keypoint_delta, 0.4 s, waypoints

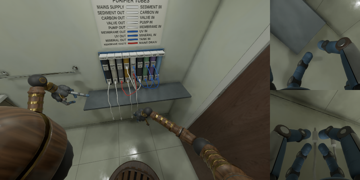R 37 930 529, -27 90 35, -93 -34 16, 33, tips 0 -27 177, 25 0 177, 0 26 177, -25 0 177. L -531 608 511, 21 94 28, 7 27 -96, 24, tips 0 22 179, 146 0 158, 0 -22 179, -146 0 157. Base. Head 15 44. Camera 1586, 0 70 72, 100 0 0

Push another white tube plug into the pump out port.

R494506508497498501505501500t500503502i498500502m500498502r502500502 L500500500t500500500i500500500m500499500r501500500 B500500500 E499500
